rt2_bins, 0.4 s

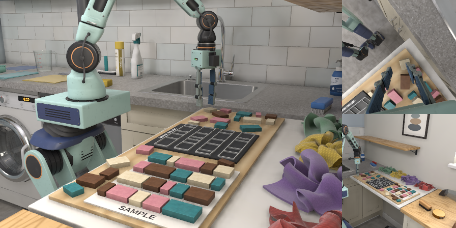R 384 237 58, 1 0 -100, 42 91 1, 47. Base. Camera 827 -864 325, -45 85 -26, 88 47 0

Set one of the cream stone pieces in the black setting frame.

0 132 135 123 128 128 132 167 128 128 128
